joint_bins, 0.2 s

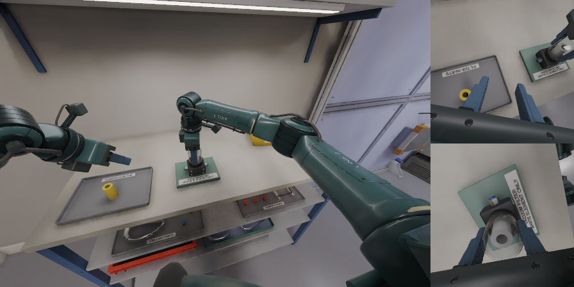R joints 85 13 -79 68 -98 98 154, 548 -52 89, 0 0 -100, -99 17 0, 51. L joints 63 51 -45 123 -113 86 31, 484 170 178, 54 -29 -79, -48 -88 0, 46. Torso joints 357. Camera 115 -22 452, 79 -20 -58, -25 -97 0

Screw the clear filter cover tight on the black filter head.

128 128 128 128 128 128 129 97 128 128 128 128 128 128 128 107 128
